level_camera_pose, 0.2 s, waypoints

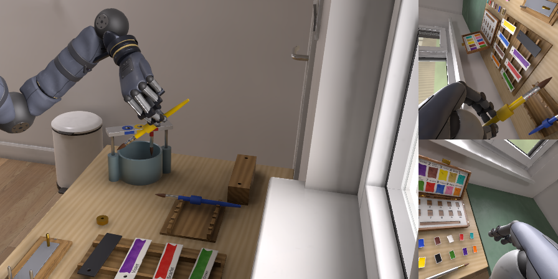R -408 392 476, 0 100 0, 58 0 -82, 96, tips 15 -12 123, 21 106 124, 4 106 125, -13 107 122, -28 104 102. L -86 422 1003, 66 75 0, 6 -6 100, 6, tips 15 -36 124, 24 -57 125, 6 -56 125, -10 -43 56, -22 -41 51. Base. Camera 1411, 2 42 91, 100 -4 0
R398598369500600500558500418096t500500500i500500500m500500500r500500500l500500500 L478606501566575500506494600006t500500500i500500500m500500500r500500500l500500500 B500500500

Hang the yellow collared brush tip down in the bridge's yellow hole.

L474601507577564502503494600000t501487495i499505498m500506497l501501501
